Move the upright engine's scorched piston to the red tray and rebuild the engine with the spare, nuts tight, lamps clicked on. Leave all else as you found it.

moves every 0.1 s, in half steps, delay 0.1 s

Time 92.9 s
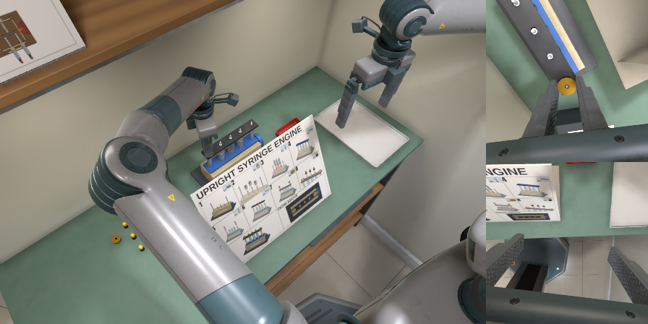C556 R572655390500600500587500550128e655602401 L471703396500600500550500414027e455609316

L501500496500410500500
L501500496500454500500
hold
hold
L503500497500500500500
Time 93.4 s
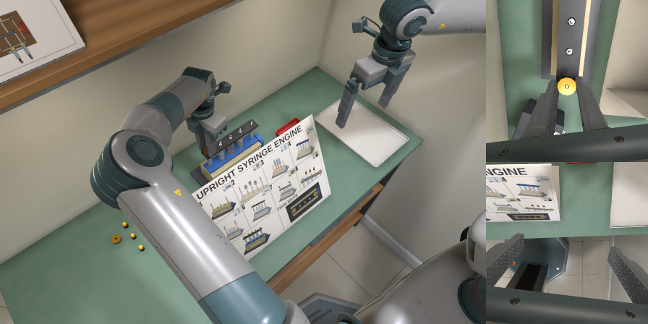C556 R572655390500600500587500550128e655602401 L471703396500600500580500440027e456606316

hold
L501500499500500500510
L501500499500500500509
hold
L500498497
L500498497500508500500
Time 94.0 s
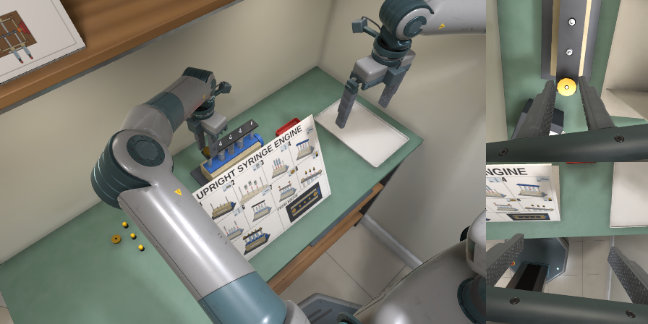C556 R572655390500600500587500550128e655602401 L471703396500600500580500441036e456606316

L500498497500546500500
L500498497500590500500e490520499
L500498497500622500500
L500498497500632500500
L500498497500634500500
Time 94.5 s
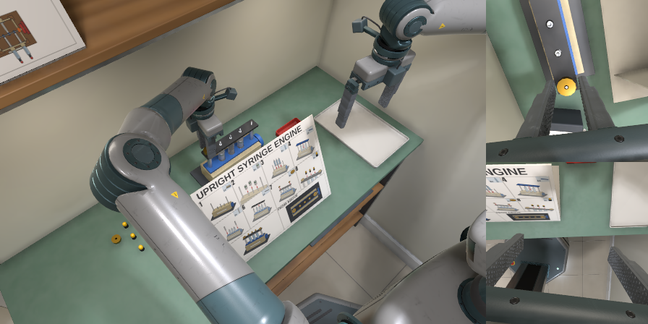C556 R572655390500600500587500550128e655602401 L471703396500600500539500408036e454610316

L500498497500634500500
L500500497500636500500
L500498497500636500500e490528501
L500498497500636500500
L501498499500636500500
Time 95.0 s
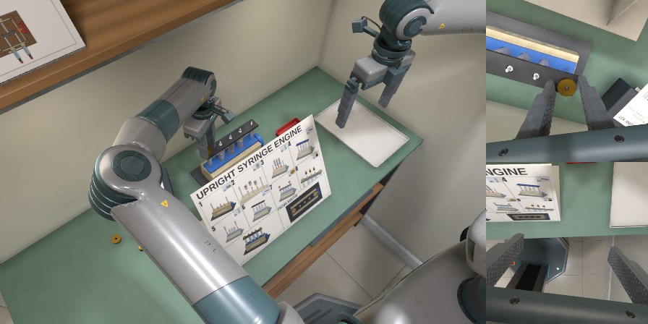C556 R572655390500600500587500550128e655602401 L471703396500600500450500413036e451615315

L500500497500636500500
L500500497500634500500
L500498497500634500500e496520501
L500498497500634500500
L500496497500636500500
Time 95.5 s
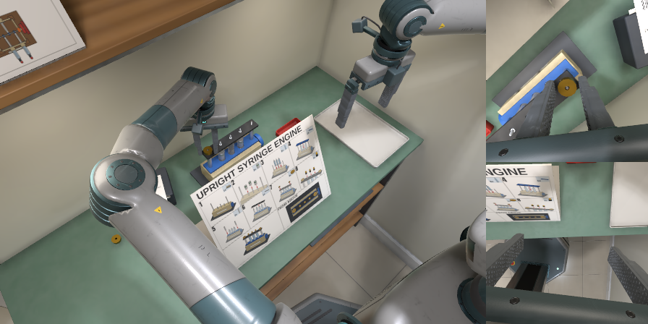C556 R572655390500600500587500550128e655602401 L471703396500600500400500508036e449620314

L500498497500636500500
L500498497500636500500
L501500499500636500500e499518504
L501498499500634500500
L500498497500634500500
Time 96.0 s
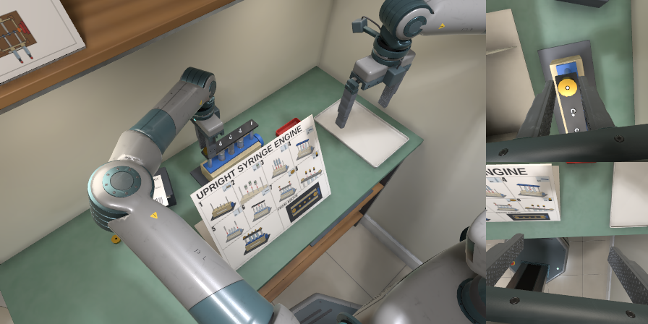C556 R572655390500600500587500550128e655602401 L471703396500600500447499585036e447624314

L500498497500634500500
L500498497500636500500
L500498497499636501500
L500498497499636501500e503514506
L500500497499636501500
